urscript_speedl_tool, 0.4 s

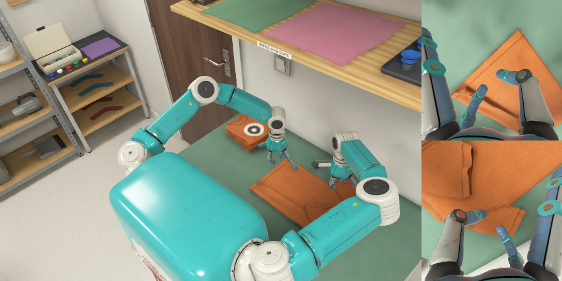R 327 1016 785, 0 100 0, 76 0 64, 26, tips 0 -20 123, 96 0 109, 0 20 123, -96 0 109. L 128 1018 940, 0 100 0, 76 0 65, 24, tips 0 19 123, 96 0 109, 0 -19 123, -96 0 109. Base. Camera 1895, -10 68 73, 99 14 0

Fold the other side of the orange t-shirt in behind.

speedl(in_tool([0.000, 0.000, 0.000, 0.00, 0.00, 0.00]), a=5) # right
rq_move(202) # right
set_thumb([0.000, 0.000, 0.000]) # right
set_index([0.000, 0.000, 0.000]) # right
set_middle([0.000, 0.000, 0.000]) # right
set_ring([0.000, 0.000, 0.000]) # right
speedl(in_tool([-0.001, 0.001, 0.001, 0.00, 0.00, 0.00]), a=5) # left
rq_move(207) # left
set_thumb([0.000, 0.000, 0.000]) # left
set_index([0.000, 0.000, 0.000]) # left
set_middle([0.000, 0.000, 0.000]) # left
set_ring([0.000, 0.000, 0.000]) # left
set_base([0.040, -0.004, 0.090])
